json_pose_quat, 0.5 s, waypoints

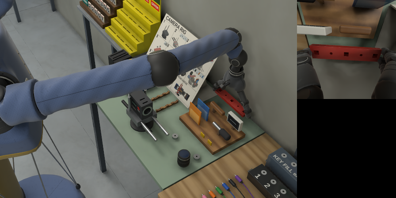R 1022 -45 91, 6 3 -100, -36 93 1, 152, tips 0 -108 166, 15 106 168, -15 105 168. Base. Camera 406 -1204 1342, 14 70 -70, 98 -20 -1
{"arm": {"position": [1.022, -0.045, 0.091], "rotation": [0.033, -0.182, 0.983, 0.011], "gripper": 0.152, "thumb": [0.000, -0.108, 0.166], "index": [0.015, 0.106, 0.168], "middle": [-0.015, 0.105, 0.168]}, "base": [0.000, 0.000, 0.000]}

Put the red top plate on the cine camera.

{"arm": {"position": [0.954, -0.060, 0.179], "rotation": [0.028, -0.237, 0.971, 0.011], "thumb": [0.000, -0.095, 0.173], "index": [0.015, 0.093, 0.174], "middle": [-0.015, 0.095, 0.173]}}
